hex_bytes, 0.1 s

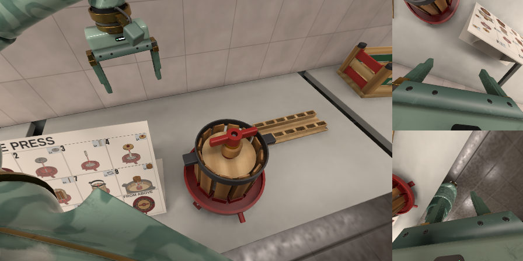R 435 329 75, 0 100 0, 90 0 -44, 60. L -151 258 357, 1 100 -1, -90 0 -44, 110. Base. Head 25 52. Camera 1433, 0 79 62, 100 0 0

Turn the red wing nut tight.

80080080080080080074F74D88E7EE800800800007800800800800800
